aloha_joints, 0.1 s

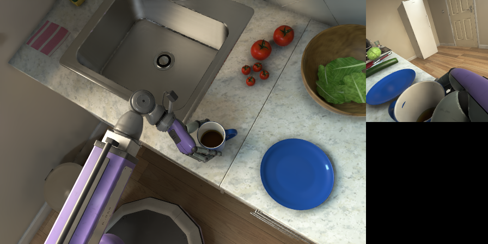R joints 38 90 18 -64 -99 163, 318 -469 60, -8 -84 -54, -100 9 0, 72, tips 16 0 123, 20 91 122, 4 84 123, -13 85 120, -28 84 106. Torso joints 570. Camera 119 -431 858, 33 4 -94, -24 -96 -13
[0.655, 1.575, 0.018, -1.118, -1.723, 2.836, 0.77, 0.016, 0.000, 0.123, 0.020, 0.091, 0.122, 0.004, 0.084, 0.123, -0.013, 0.085, 0.120, -0.028, 0.084, 0.106, 0.570]

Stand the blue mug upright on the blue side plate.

[0.656, 1.587, 0.018, -1.118, -1.729, 2.825, 0.61, 0.018, 0.044, 0.114, 0.020, 0.070, 0.124, 0.004, 0.069, 0.120, -0.012, 0.079, 0.120, -0.028, 0.084, 0.106, 0.570]
